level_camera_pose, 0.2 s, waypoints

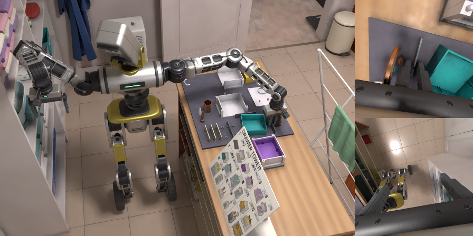R -506 1090 1063, 0 100 0, -98 0 -20, 110. L 489 1501 1378, 0 100 0, -98 0 -21, 15. Base. Camera 1547, -1 73 69, 100 1 0
R374772516500600500402500480110 L622875594500600500402500479015 B500500500

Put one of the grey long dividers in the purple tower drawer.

L622875594500600500402500480000
